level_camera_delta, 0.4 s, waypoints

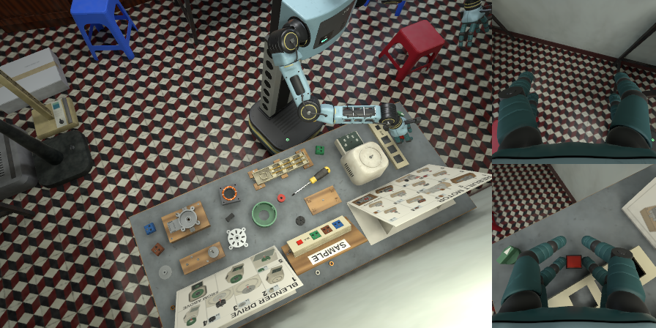R 696 1193 571, 67 74 -6, -9 0 -100, 21, tips 19 -18 131, 19 19 131, -19 20 132, -19 -20 132. L 1038 1086 1017, 42 74 -52, -77 0 -64, 112, tips 19 66 131, 19 -66 131, -19 -66 131, -19 66 131. Base. Camera 2043, -1 94 34, 100 1 0

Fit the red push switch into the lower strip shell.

R487397478500516500500t500500500i500500500m500497499r500502499 L500500500i500500500m500500500r500500500 B500500500
